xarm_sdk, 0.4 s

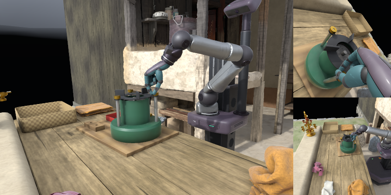R 561 60 207, 1 0 -100, 49 -87 0, 0, tips 23 44 121, 17 57 124, 7 45 62, -10 43 56, -22 42 51. Base. Camera 1136 675 347, -64 -74 -19, -75 66 -4
arm.set_servo_cartesian([561.3, 59.5, 207.3, 179.8, -0.3, 29.5])
arm.set_gripper_position(0)
arm.move_thumb(22.5, 44.4, 121.1)
arm.move_index(16.6, 56.5, 123.8)
arm.move_middle(6.8, 45.5, 62.4)
arm.move_ring(-10.0, 43.4, 55.7)
arm.move_little(-21.8, 41.6, 50.6)
base.move(0.0, 0.0, 0.0)

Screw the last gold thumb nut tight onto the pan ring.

arm.set_servo_cartesian([558.9, 60.1, 208.5, 180.1, 0.0, 29.6])
arm.set_gripper_position(190)
arm.move_thumb(15.2, 15.5, 125.0)
arm.move_index(15.0, 78.3, 126.1)
arm.move_middle(6.8, 44.0, 68.6)
arm.move_ring(-10.0, 41.3, 61.3)
arm.move_little(-20.9, 40.1, 55.7)
base.move(0.1, 0.2, 0.0)
